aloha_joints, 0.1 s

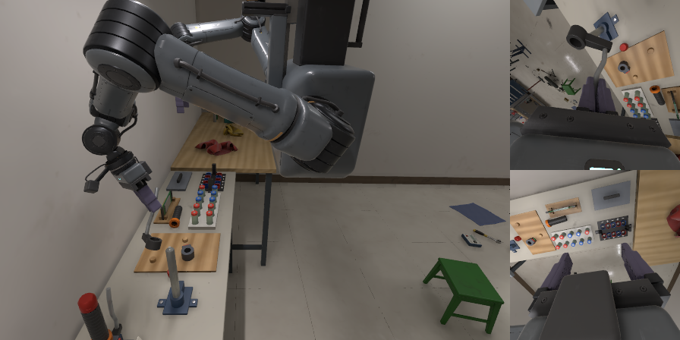R joints -22 133 21 103 -73 36 125, 448 -431 1208, 0 0 -100, 0 -100 0, 94. L joints 120 15 -131 95 -65 51 28, 420 126 1080, -45 2 -89, 64 -69 -34, 9. Torso joints 476. Base. Camera 181 717 1487, -4 -89 -45, -100 3 3
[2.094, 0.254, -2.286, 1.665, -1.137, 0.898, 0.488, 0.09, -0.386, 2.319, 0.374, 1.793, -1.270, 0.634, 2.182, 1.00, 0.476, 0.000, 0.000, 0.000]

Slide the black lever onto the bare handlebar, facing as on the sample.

[2.138, 0.176, -2.375, 1.647, -1.141, 1.085, 0.128, 0.00, -0.386, 2.319, 0.374, 1.793, -1.270, 0.634, 2.182, 1.00, 0.476, 0.000, 0.000, 0.000]
